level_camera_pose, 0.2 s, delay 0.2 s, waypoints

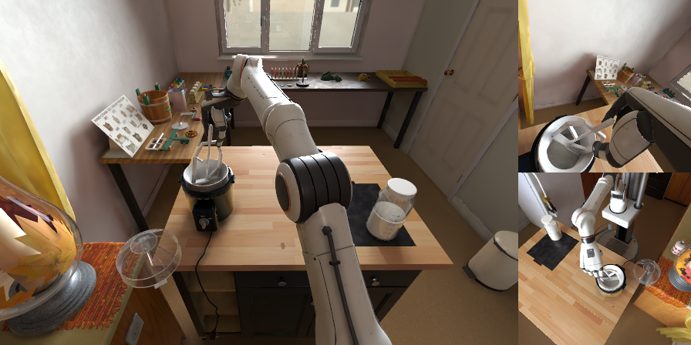R -164 427 746, -12 99 -5, -64 -4 77, 22, tips 21 36 176, 22 97 178, 9 62 105, -14 57 94, -30 55 84. Base. Head 0 38. Camera 1663, 0 62 79, 100 0 0
R459607437488599495436496577022t500500500i500500500m500500500r500500500l500500500 B500500500 E500500

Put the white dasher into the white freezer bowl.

R459609436m500500499r500501499l500501500 E497501
